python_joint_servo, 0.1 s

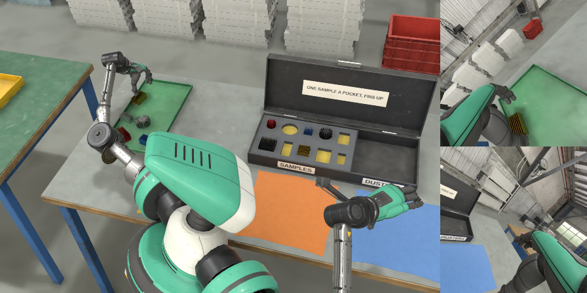R joints 20 111 42 125 87 -68 53, 498 -250 316, 43 0 -90, 90 0 43, 96, tips 15 -12 123, 21 106 124, 4 106 125, -13 107 122, -28 104 102. L joints 117 111 -74 58 88 -76 -24, 267 819 96, 0 -1 -100, -85 -52 1, 72, tips 15 -3 124, 24 -90 126, 7 -90 125, -10 -40 66, -21 -39 60. Torso joints 117. Base. Camera -150 -657 1253, 32 62 -71, 86 -50 -6
right.servo_j([0.350, 1.935, 0.728, 2.187, 1.519, -1.185, 0.918])
right.gripper.move(0.096)
right.move_thumb(0.015, -0.012, 0.123)
right.move_index(0.021, 0.106, 0.124)
right.move_middle(0.004, 0.106, 0.125)
right.move_ring(-0.013, 0.107, 0.122)
right.move_little(-0.028, 0.104, 0.102)
left.servo_j([2.041, 1.934, -1.288, 1.016, 1.542, -1.321, -0.413])
left.gripper.move(0.072)
left.move_thumb(0.015, -0.003, 0.124)
left.move_index(0.024, -0.090, 0.126)
left.move_middle(0.007, -0.090, 0.125)
left.move_ring(-0.010, -0.040, 0.066)
left.move_little(-0.021, -0.039, 0.060)
torso.move(0.117)
base.move(0.000, 0.000, 0.000)

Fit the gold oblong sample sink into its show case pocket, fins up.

right.servo_j([0.350, 1.935, 0.728, 2.186, 1.519, -1.185, 0.918])
left.servo_j([2.039, 1.853, -1.288, 0.803, 1.560, -1.303, -0.564])
left.move_index(0.024, -0.091, 0.126)
left.move_ring(-0.010, -0.041, 0.065)
